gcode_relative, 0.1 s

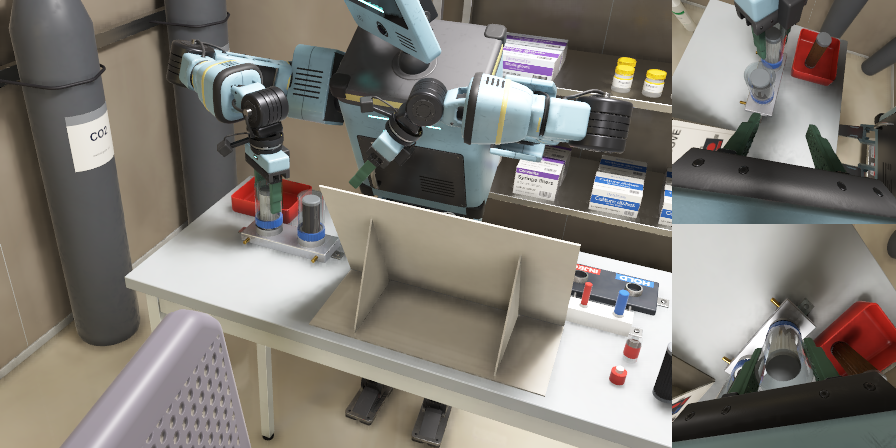R 465 -194 972, -1 0 -100, -58 -81 1, 55. L 411 -6 1053, 0 -57 -82, -100 -1 0, 64. Base. Camera 1594 436 1693, -79 -33 -52, -40 92 2

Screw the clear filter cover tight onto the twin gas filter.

T1 G91 G1 X0.0 Y0.0 Z0.0 A0.0 B0.0 C-12.9 S45.1
